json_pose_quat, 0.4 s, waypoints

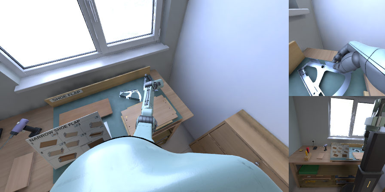R 713 -458 98, 57 -6 -82, -10 -99 0, 0, tips 19 50 148, 32 63 150, 6 65 149, -13 52 67. Base. Head -26 54. Camera 97 -33 901, 53 -26 -81, -44 -90 0
{"arm": {"position": [0.713, -0.458, 0.098], "rotation": [0.016, 0.953, -0.049, 0.299], "gripper": 0.000, "thumb": [0.019, 0.050, 0.148], "index": [0.032, 0.063, 0.150], "middle": [0.006, 0.065, 0.149], "ring": [-0.013, 0.052, 0.067]}, "base": [0.000, 0.000, 0.000], "head": [-0.456, 0.935]}

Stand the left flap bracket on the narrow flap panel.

{"arm": {"position": [0.714, -0.458, 0.132], "rotation": [0.016, 0.952, -0.048, 0.300], "thumb": [0.026, 0.088, 0.128], "index": [0.027, 0.045, 0.141], "middle": [0.007, 0.048, 0.140], "ring": [-0.013, 0.052, 0.068]}}
